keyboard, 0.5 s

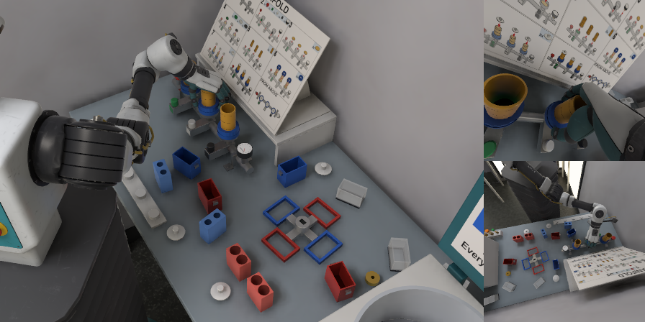R -92 1074 1197, 0 100 -1, 98 0 18, 58, tips 17 10 124, 22 83 125, 4 82 126, -12 77 122, -28 78 110. Base. Camera 1186, 0 74 67, 100 0 0

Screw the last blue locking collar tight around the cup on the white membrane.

> s1 q50 z6 thumb -1 -1 0 index -1 1 0 middle 0 3 0 ring 0 7 0 little 0 7 0
